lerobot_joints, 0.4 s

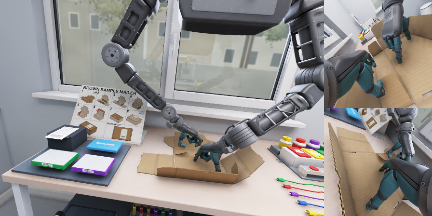R joints -10 27 -100 81 -64 -50 95, -50 -26 832, 1 1 -100, 73 68 1, 74, tips 16 -15 121, 16 105 124, 6 44 74, -10 41 66. L joints 1 38 -86 90 13 -7 -10, 70 33 846, 1 -14 -99, -7 99 -14, 30, tips 16 -16 107, 16 -78 108, 6 -44 74, -10 -40 66. Torso joints 666. Base. Camera -611 145 1230, 96 7 -27, 10 -99 9
{"right_j1.pos": -10.4, "right_j2.pos": 27.2, "right_j3.pos": -99.6, "right_j4.pos": 80.8, "right_j5.pos": -64.3, "right_j6.pos": -49.7, "right_j7.pos": 94.6, "right_grip.pos": 77, "right_thumb_x.pos": 15.9, "right_thumb_y.pos": -14.9, "right_thumb_z.pos": 121.3, "right_index_x.pos": 15.9, "right_index_y.pos": 104.5, "right_index_z.pos": 124.1, "right_middle_x.pos": 6.4, "right_middle_y.pos": 43.5, "right_middle_z.pos": 74.2, "right_ring_x.pos": -9.7, "right_ring_y.pos": 40.6, "right_ring_z.pos": 65.7, "left_j1.pos": 1.2, "left_j2.pos": 37.8, "left_j3.pos": -86.4, "left_j4.pos": 89.6, "left_j5.pos": 12.9, "left_j6.pos": -7.0, "left_j7.pos": -9.8, "left_grip.pos": 31, "left_thumb_x.pos": 15.7, "left_thumb_y.pos": -16.2, "left_thumb_z.pos": 106.8, "left_index_x.pos": 16.2, "left_index_y.pos": -78.0, "left_index_z.pos": 107.5, "left_middle_x.pos": 6.3, "left_middle_y.pos": -43.6, "left_middle_z.pos": 74.4, "left_ring_x.pos": -10.0, "left_ring_y.pos": -40.1, "left_ring_z.pos": 66.2, "t1.pos": 666.4, "forward.pos": 0.0, "left.pos": 0.0, "turn_left.pos": 0.0}

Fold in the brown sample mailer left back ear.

{"right_j1.pos": -10.3, "right_j2.pos": 26.0, "right_j3.pos": -99.7, "right_j4.pos": 78.0, "right_j5.pos": -64.7, "right_j6.pos": -48.9, "right_j7.pos": 95.7, "right_grip.pos": 62, "right_thumb_x.pos": 18.9, "right_thumb_y.pos": -7.2, "right_thumb_z.pos": 123.0, "right_index_x.pos": 19.3, "right_index_y.pos": 91.1, "right_index_z.pos": 127.1, "right_middle_x.pos": 6.4, "right_middle_y.pos": 43.7, "right_middle_z.pos": 73.6, "right_ring_x.pos": -9.7, "right_ring_y.pos": 40.6, "right_ring_z.pos": 64.9, "left_j1.pos": 1.2, "left_j2.pos": 37.2, "left_j3.pos": -86.4, "left_j4.pos": 89.0, "left_j5.pos": 12.8, "left_j6.pos": -6.9, "left_j7.pos": -9.9, "left_grip.pos": 32, "left_thumb_x.pos": 15.8, "left_thumb_y.pos": -15.5, "left_thumb_z.pos": 106.3, "left_index_x.pos": 16.2, "left_index_y.pos": -78.2, "left_index_z.pos": 107.6, "left_middle_x.pos": 6.3, "left_middle_y.pos": -43.6, "left_middle_z.pos": 74.7, "left_ring_x.pos": -10.1, "left_ring_y.pos": -40.1, "left_ring_z.pos": 66.3, "t1.pos": 665.3, "forward.pos": 0.0, "left.pos": 0.0, "turn_left.pos": 0.0}
